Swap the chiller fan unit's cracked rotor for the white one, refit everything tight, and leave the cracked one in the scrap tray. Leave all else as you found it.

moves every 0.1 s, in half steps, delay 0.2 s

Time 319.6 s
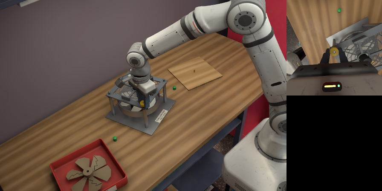C542 R478701457500600500467500594029e556598435

R498502501498616501500
R498502501498616501500
R498502501500616500500
R498502501500616500500
R498502501500616500500
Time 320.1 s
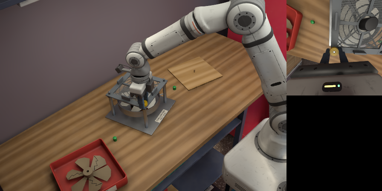C542 R478701457501600500556500583029e556598435

R498502501500616500500
R498502501500616500500
R498502501500616500500
R500502500500614500500
R500502500500614500500
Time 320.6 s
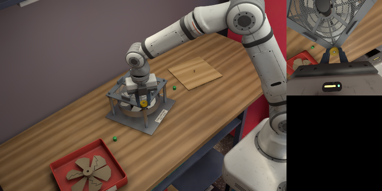C542 R478701457500600500599500483029e556598435

R500502500500616500500
R500502500500616500500
R500502500500616500500
R500502500500616500500
R500502500500608500500
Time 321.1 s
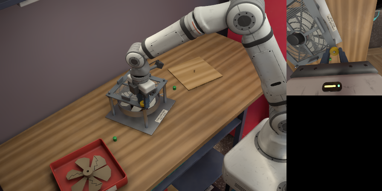C542 R478701457500600500545500411029e556598435

R500502500500570500500
hold
hold
hold
R502500499500500500510
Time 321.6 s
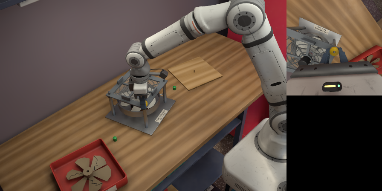C542 R478701457500600500495500400029e556598435

R501498497500492500509
R501498497500454500500
R500498500500412500500
R500498500500390500500
R500498500500386500500
R500498500500384500500
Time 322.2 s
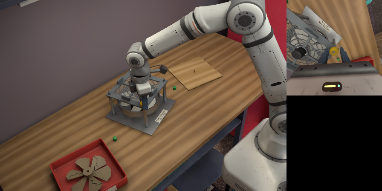C542 R478701457500600500545500411038e556598434

R500500500500384500500
R500500500500386500500
R500500500500386500500
R500500500500384500500
R500500500500384500500
